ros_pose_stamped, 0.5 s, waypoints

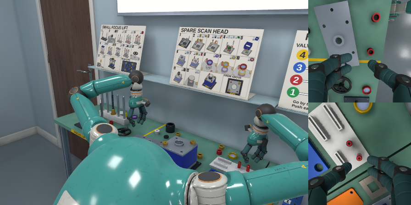R 551 -209 79, 8 12 -99, 86 -51 1, 27, tips 0 -23 146, 12 22 147, -12 22 147. L 380 318 154, -1 0 -100, -100 1 1, 28, tips 0 23 145, 12 -22 146, -12 -22 147. Base. Camera -383 -443 651, 72 61 -34, 65 -76 0
right_pose: {position: {x: 0.5508, y: -0.2088, z: 0.0791}, orientation: {x: -0.866, y: -0.494, z: -0.066, w: 0.033}}
right_gripper: {position: 0.0274}
right_thumb: {thumb_x: 0.0000, thumb_y: -0.0229, thumb_z: 0.1457}
right_index: {index_x: 0.0115, index_y: 0.0215, index_z: 0.1470}
right_middle: {middle_x: -0.0115, middle_y: 0.0216, middle_z: 0.1470}
left_pose: {position: {x: 0.3797, y: 0.3176, z: 0.1545}, orientation: {x: 0.705, y: -0.709, z: -0.001, w: 0.004}}
left_gripper: {position: 0.0284}
left_thumb: {thumb_x: 0.0000, thumb_y: 0.0235, thumb_z: 0.1453}
left_index: {index_x: 0.0115, index_y: -0.0217, index_z: 0.1464}
left_middle: {middle_x: -0.0115, middle_y: -0.0222, middle_z: 0.1467}
base: {forward: 0.0000, left: 0.0000, turn_left: 0.000}

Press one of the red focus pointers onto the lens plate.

right_pose: {position: {x: 0.5510, y: -0.2054, z: 0.0584}, orientation: {x: -0.866, y: -0.494, z: -0.065, w: 0.033}}
right_gripper: {position: 0.0272}
right_thumb: {thumb_x: 0.0000, thumb_y: -0.0227, thumb_z: 0.1456}
right_index: {index_x: 0.0115, index_y: 0.0216, index_z: 0.1470}
right_middle: {middle_x: -0.0115, middle_y: 0.0217, middle_z: 0.1470}
left_pose: {position: {x: 0.3797, y: 0.3170, z: 0.1541}, orientation: {x: 0.704, y: -0.710, z: -0.002, w: 0.004}}
left_thumb: {thumb_x: 0.0000, thumb_y: 0.0236, thumb_z: 0.1453}
left_index: {index_x: 0.0115, index_y: -0.0214, index_z: 0.1462}
left_middle: {middle_x: -0.0115, middle_y: -0.0219, middle_z: 0.1468}
